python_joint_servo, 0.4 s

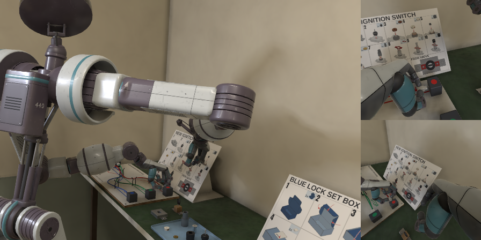R joints 90 96 -97 131 59 -40 62, 482 -390 1006, -3 32 -95, 99 -13 -8, 9, tips 24 37 133, 26 79 135, 9 54 93. L joints 37 12 -49 99 29 -57 29, 585 -204 828, -12 -39 -91, -87 48 -9, 1, tips 24 -43 133, 27 -73 135, 9 -56 79. Torso joints 540. Base. Camera -975 -980 1481, 90 41 -17, 42 -91 6
right.servo_j([1.565, 1.672, -1.697, 2.287, 1.023, -0.702, 1.083])
right.gripper.move(0.009)
right.move_thumb(0.024, 0.037, 0.133)
right.move_index(0.026, 0.079, 0.135)
right.move_middle(0.009, 0.054, 0.093)
left.servo_j([0.645, 0.212, -0.849, 1.728, 0.503, -1.003, 0.515])
left.gripper.move(0.001)
left.move_thumb(0.024, -0.043, 0.133)
left.move_index(0.027, -0.073, 0.135)
left.move_middle(0.009, -0.056, 0.079)
torso.move(0.540)
base.move(0.000, 0.000, 0.000)

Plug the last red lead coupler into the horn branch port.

right.move_thumb(0.024, 0.036, 0.133)
right.move_middle(0.009, 0.055, 0.093)
left.servo_j([0.633, 0.212, -0.854, 1.736, 0.470, -0.976, 0.512])
left.gripper.move(0.000)
left.move_thumb(0.026, -0.052, 0.128)
left.move_index(0.027, -0.067, 0.133)
left.move_middle(0.009, -0.056, 0.078)
